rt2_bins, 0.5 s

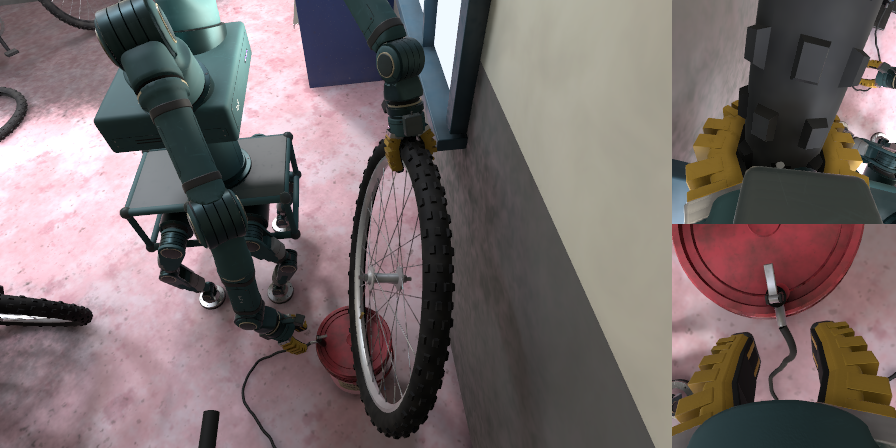R 247 -460 272, 51 0 -86, 1 -100 1, 41. L 550 -327 771, 8 -42 -91, -99 -14 -2, 35. Camera 432 -958 1388, -5 62 -78, 99 -4 -9

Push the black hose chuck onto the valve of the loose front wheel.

0 133 129 119 127 130 130 169 128 128 128 128 128 128 177
